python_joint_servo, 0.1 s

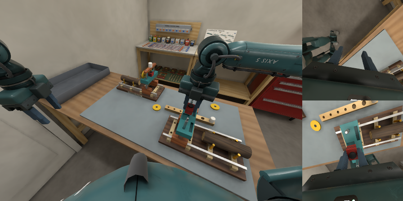R joints 109 52 -95 122 -77 92 -76, 371 -189 223, 2 -1 -100, -56 -83 0, 27. L joints 103 72 -86 117 -79 102 -44, 378 319 240, 0 0 -100, 100 -1 0, 58. Torso joints 437. Base. Camera 112 -8 511, 73 -7 -67, -10 -100 0
right.servo_j([1.895, 0.910, -1.664, 2.137, -1.338, 1.608, -1.332])
right.gripper.move(0.027)
left.servo_j([1.799, 1.254, -1.507, 2.039, -1.373, 1.788, -0.774])
left.gripper.move(0.058)
torso.move(0.437)
base.move(0.000, 0.000, 0.000)

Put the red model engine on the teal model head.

right.servo_j([1.852, 0.917, -1.684, 2.154, -1.390, 1.573, -1.334])
right.gripper.move(0.018)
